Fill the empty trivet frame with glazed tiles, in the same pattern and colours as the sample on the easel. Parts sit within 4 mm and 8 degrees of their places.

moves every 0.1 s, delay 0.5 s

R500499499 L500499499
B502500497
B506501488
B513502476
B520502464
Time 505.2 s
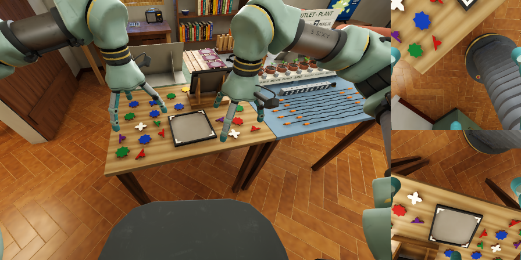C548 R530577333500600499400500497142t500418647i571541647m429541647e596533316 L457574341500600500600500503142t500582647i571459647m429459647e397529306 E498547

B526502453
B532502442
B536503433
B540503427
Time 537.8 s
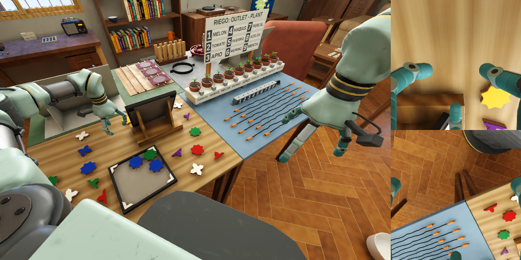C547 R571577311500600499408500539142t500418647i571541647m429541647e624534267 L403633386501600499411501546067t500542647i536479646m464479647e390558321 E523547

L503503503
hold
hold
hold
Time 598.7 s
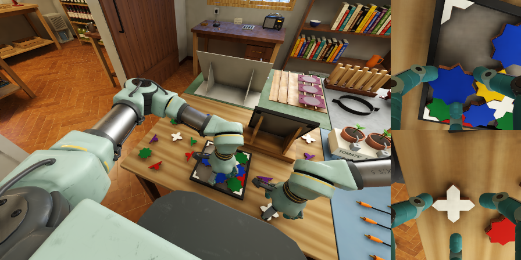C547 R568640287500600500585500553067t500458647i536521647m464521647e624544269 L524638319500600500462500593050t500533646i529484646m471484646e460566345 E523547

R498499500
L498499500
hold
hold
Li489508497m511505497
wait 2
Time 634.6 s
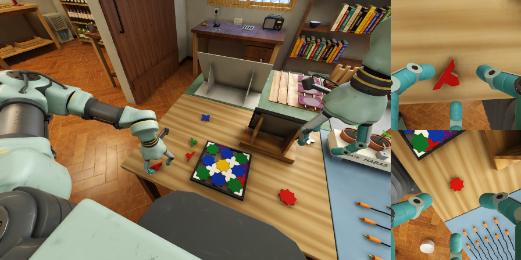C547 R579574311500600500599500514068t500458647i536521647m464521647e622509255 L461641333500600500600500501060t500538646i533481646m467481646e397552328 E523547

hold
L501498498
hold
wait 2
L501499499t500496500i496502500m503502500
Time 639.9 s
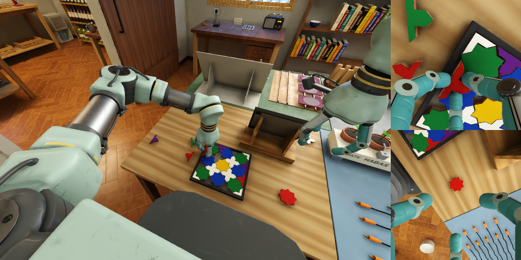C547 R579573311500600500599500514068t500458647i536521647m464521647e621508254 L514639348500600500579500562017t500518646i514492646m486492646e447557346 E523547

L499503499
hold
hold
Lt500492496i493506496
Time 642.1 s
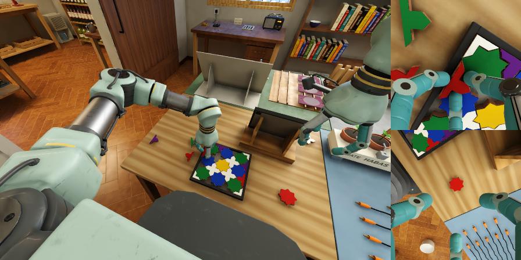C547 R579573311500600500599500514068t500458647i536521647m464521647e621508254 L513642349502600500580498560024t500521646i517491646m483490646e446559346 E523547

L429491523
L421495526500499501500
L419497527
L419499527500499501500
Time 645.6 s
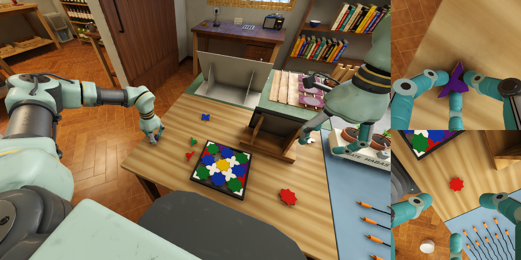C547 R579573311500600500599500514068t500458647i536521647m464521647e622508254 L451645371500600500578500563021t500519647i516491647m484490647e402554331 E523547

hold
hold
hold
L499499498
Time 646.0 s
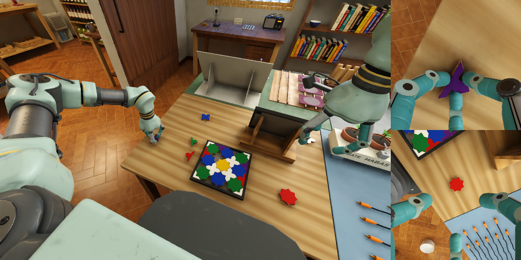C547 R579573311500600500599500514068t500458647i536521647m464521647e622508254 L451645371500600500578500563018t500518646i514492646m485491646e402554331 E523547

hold
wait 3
L504489496
L509480493
L523473485
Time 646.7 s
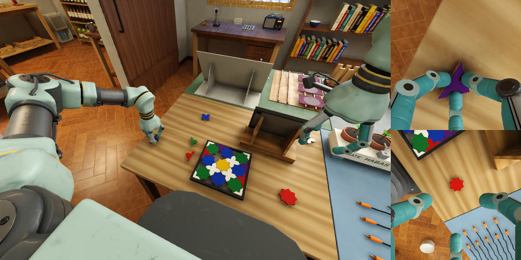C547 R579573311500600500599500514068t500458647i536521647m464521647e622508254 L451645371500600500578500563017t500517646i514492646m485491646e401555331 E523547

L537474475500501500500
L553479465
L563485457
L570491453500501500500
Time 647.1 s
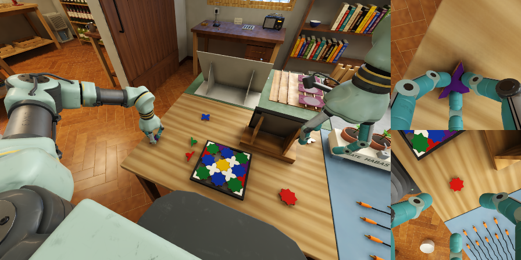C547 R579573311500600500599500514068t500458647i536521647m464521647e622508254 L452643370500600500578500562017t500517646i514492647m485491646e401554331 E523547

L572495451500502500500
L573498451
L572500451
L567502454500501500500
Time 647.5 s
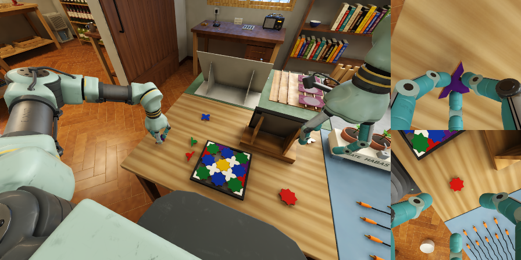C547 R579573311500600500599500514068t500458647i536521647m464521647e622508254 L466636361500600500579500562017t500517646i514492647m485491646e406551334 E523547

L560504459e561508516
L545506468e551510510
L531507478e536507506
L517505487e519506503
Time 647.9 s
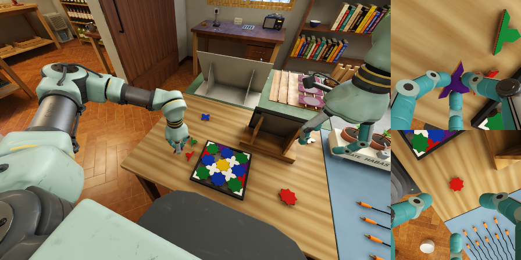C547 R579573311500600500599500514068t500458647i536521647m464521647e621508254 L489635346500600500580500561017t500517646i514492647m485491646e423553342 E523547

Le509505501
hold
hold
hold
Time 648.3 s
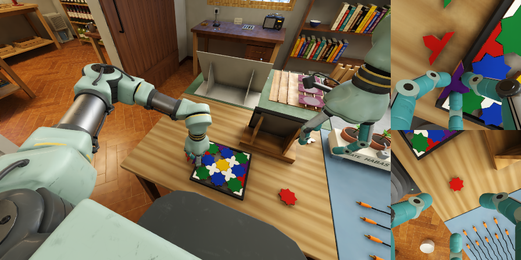C547 R579573311500600500599500514068t500458647i536521647m464521647e621508254 L505637335499600500580500560017t500517646i514492647m485491646e439556346 E523547

hold
hold
hold
L499499500i490506494m510507495
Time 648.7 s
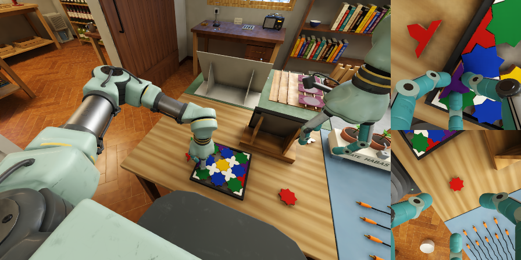C547 R579573311500600500599500514068t500458647i536521647m464521647e621508254 L507638333500600500580500560017t500517646i514492647m485491646e442557346 E523547

hold
hold
L499499499
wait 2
L499501499500501499500
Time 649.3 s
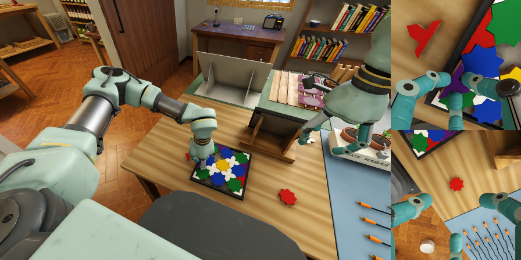C547 R579573311500600500599500514068t500458647i536521647m464521647e621508254 L507638334500600500580500560017t500517646i514492646m485492646e442557346 E523547

L499503499500501498500
L499504499
L499504499500501498500
L499503499
L499503499
hold
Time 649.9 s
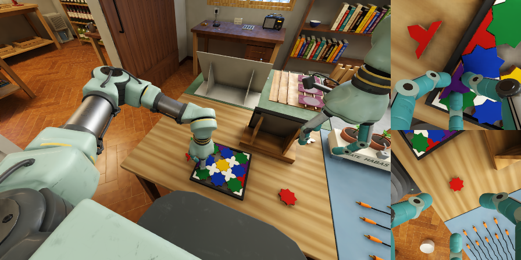C547 R579573311500600500599500514068t500458647i536521647m464521647e621508254 L507639334500600500580500560017t500517646i514492646m485492646e441557346 E523547

hold
hold
hold
Lt500496498i495503498m505504498
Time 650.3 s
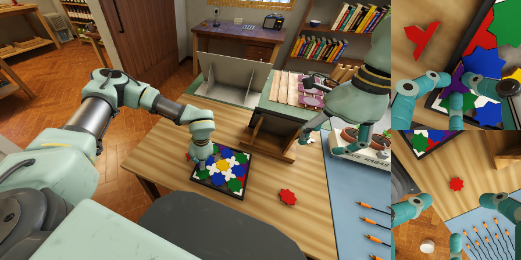C547 R579573311500600500599500514068t500458647i536521647m464521647e621508254 L507640334502600500581498559017t500517646i514492646m485492646e440559345 E523547

Lt500499500i499500500m501500500
Lt500502500i501499500m499499500
Lt500503500i502499500m498499500
Lt500504499i503498499m497498499
L500498500500500501500t500507500i507496500m493496500
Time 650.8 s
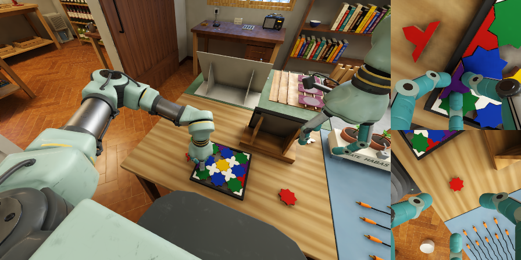C547 R579573311500600500599500514068t500458647i536521647m464521647e621508254 L507641334502600500581498559017t500517646i514492646m485492646e440559345 E523547

L500493503
L499487508
L499479520500500501500i503498500m498499500
L498474533
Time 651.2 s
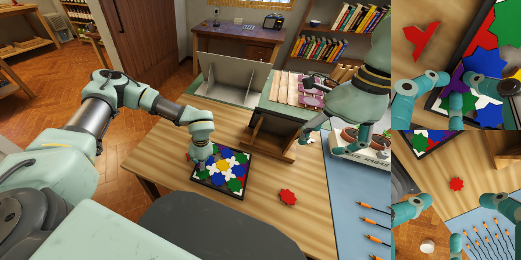C547 R579573311500600500599500514068t500458647i536521647m464521647e621508254 L507641334502600500581498559022t500520647i516491646m483490647e440559345 E523547

L498471545500500501500
L498473548
L498478541
L498485530
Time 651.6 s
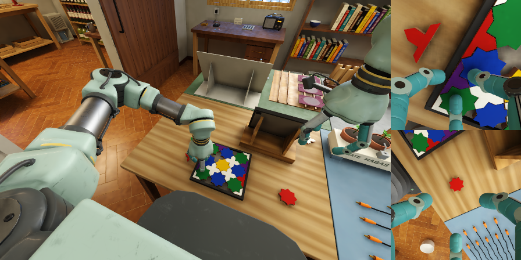C547 R579573311500600500599500514068t500458647i536521647m464521647e621508254 L507639335501600500581499559036t500526647i522488647m477487647e440557346 E523547

L499491516
hold
hold
hold
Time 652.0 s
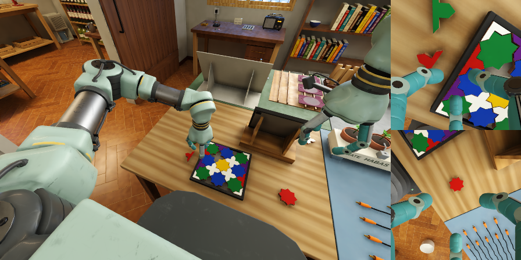C547 R579573311500600500599500514068t500458647i536521647m464521647e621508254 L506631349500600500581500559037t500526647i523487646m477487646e439550346 E523547

hold
L499500499500498500500
L497500497500495500500
L494503495500487500500
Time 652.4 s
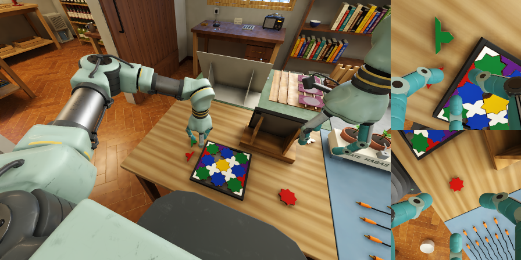C547 R579573311500600500599500514068t500458647i536521647m464521647e621508254 L506628355500600500581500559037t500526647i523487646m477487646e439549345 E523547

L490505492500478500500
L486508489500469500500
L483510487500462500500
L481512485500458500500
L481515485500457500500
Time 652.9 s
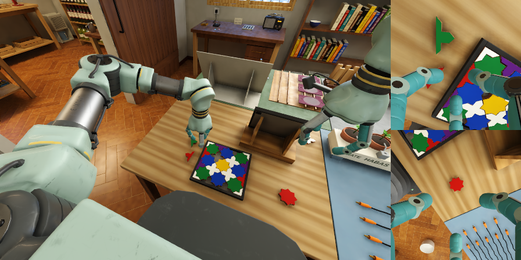C547 R579573311500600500599500514068t500458647i536521647m464521647e621508254 L505628354500600500578500563037t500526647i523487646m477487646e438549345 E523547

L482518486500459500500
L484521488500464501500
L488522491500472500500
L492520493500480500500
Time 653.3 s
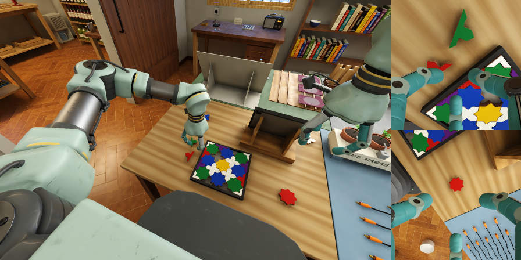C547 R579573311500600500599500514068t500458647i536521647m464521647e621508254 L501632351500600500549500587037t500526647i523487646m477487646e433554344 E523547

L495514495500489500500
hold
hold
hold
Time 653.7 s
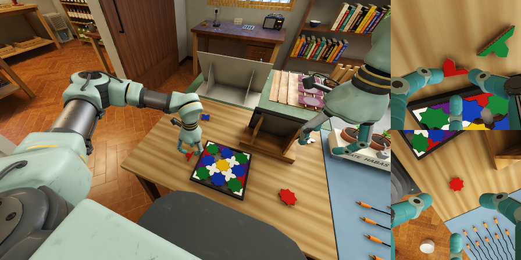C547 R579573311500600500599500514068t500458647i536521647m464521647e622508254 L496638347500600500510500600037t500526647i523487646m477487646e428560343 E523547

L500499499
hold
L500502499t500494500i496502500m504502500
L500508499
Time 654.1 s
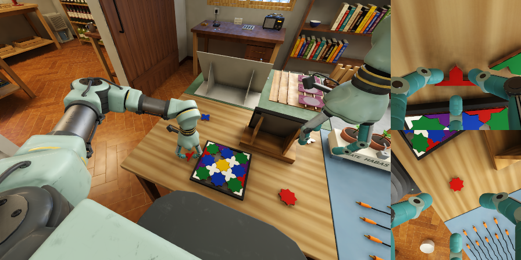C547 R579573311500600500599500514068t500458647i536521647m464521647e621508254 L494642346500600500500500600037t500526647i523487646m477487646e427563342 E523547

L500510499i496502500m504502500
L499508500t500494500i496502500m504502500
L500503500t500495500i496502500m504502500
Lt500494500i496502500m504502500
Lt500494500i496503500m504503500
Lt500500499i501500500m504503500
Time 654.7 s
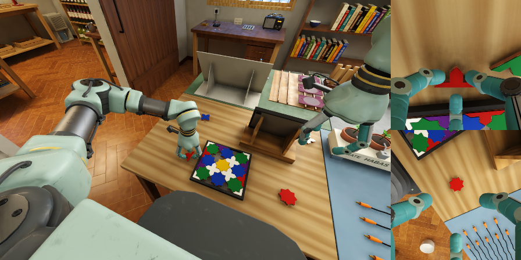C547 R579573311500600500599500514068t500458647i536521647m464521647e621508254 L494644346500600500500500600029t500521647i520488646m480489647e427565342 E523547

Lt500497498i497502498m503502498
Lt500494496i493505496m506504496
Lt500490496i489507495m508505495
Lt500493497i491505496m506503497
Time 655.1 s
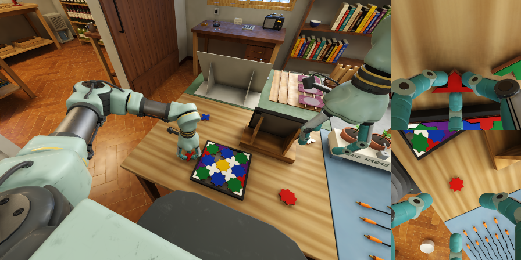C547 R579573311500600500599500514068t500458647i536521647m464521647e621508254 L494645347500600500500500600021t500516647i517490647m484490647e427565342 E523547

L500497499
L500490497500502500500i492506496
L502481495500506500500
L506475489500514500500e505482504
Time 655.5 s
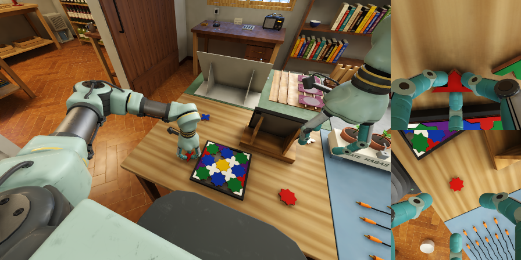C547 R579573311500600500599500514068t500458647i536521647m464521647e621508254 L494645347500600500500500600018t500515646i516490646m486492646e427565342 E523547

L511474483500522500500e512478506
L516479475500532500500e519480507
L519485470500539500500e523485507
L520491467500543500500
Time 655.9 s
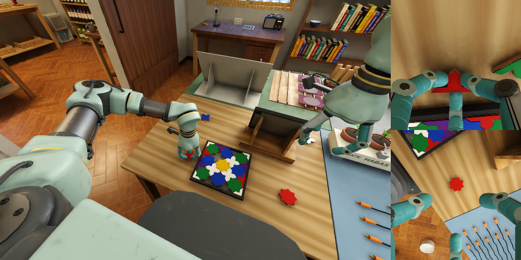C547 R579573311500600500599500514068t500458647i536521647m464521647e621508254 L495643346500600500502500600018t500515646i516490646m486491646e427564342 E523547

L521495466500545500500t500493497i492507496m507504497
L521498466500545500500
L522499466500545500500i491507496
L522500466500545500500i491507495
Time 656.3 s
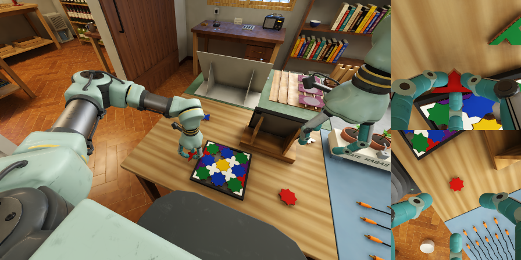C547 R579573311500600500599500514068t500458647i536521647m464521647e621508254 L499636340500600500532500595018t500515646i516490646m486491646e431557344 E523547

L521500466500544500500t500492497i490507495
L519502468500542500500
L517504472500537500500
L513506478500528500500i490508495m508504496
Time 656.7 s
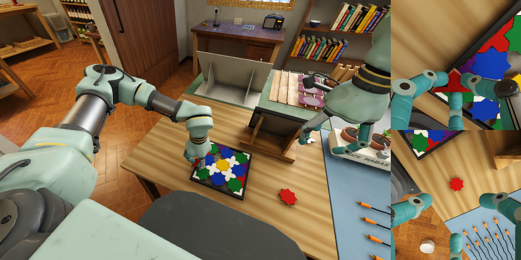C547 R579573311500600500599500514068t500458647i536521647m464521647e621508254 L506635329500600500573500568018t500515646i516490646m486491646e441555346 E523547

L509507485500520500500
L505505491
Lt500491496i489508494m508505496
hold
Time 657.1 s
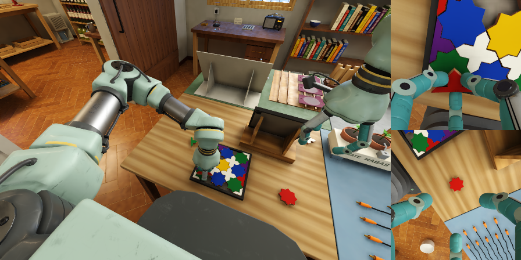C547 R579573311500600500599500514068t500458647i536521647m464521647e621508254 L512636319500600500596500527018t500515647i516490646m486491646e452553347 E523547

hold
hold
L499501499501499499500
L499503499501498498500
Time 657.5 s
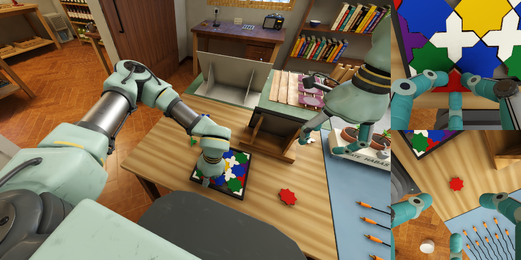C547 R579573311500600500599500514068t500458647i536521647m464521647e621508254 L515638315500600500600500510018t500515647i516490646m486491646e457554347 E523547

L499504499502498498500
L499504499
L499503499
L499503499501500499500
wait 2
